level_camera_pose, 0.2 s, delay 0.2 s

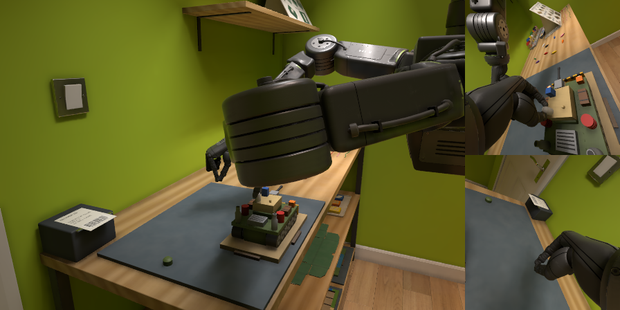R -48 302 850, -8 100 -2, -98 -8 -20, 0, tips 12 31 104, 16 40 104, 5 37 58, -8 34 51, -18 34 46. L 57 291 714, 0 100 9, 5 9 -99, 0, tips 3 -30 103, 15 -47 104, 6 -38 53, -9 -36 47, -18 -35 43. Base. Camera 411, 0 27 96, 100 2 0
R488575463492600498402492480000t500500500i500500500m500500500r500500500l500500500 L514573429500600509505509401000t500500500i500500500m500500500r500500500l500500500 B500500500

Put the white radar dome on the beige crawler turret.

R488576463492600498402492480000t501504499i500501500 L514573428500600509505509401004t501503500i499496500r500501500
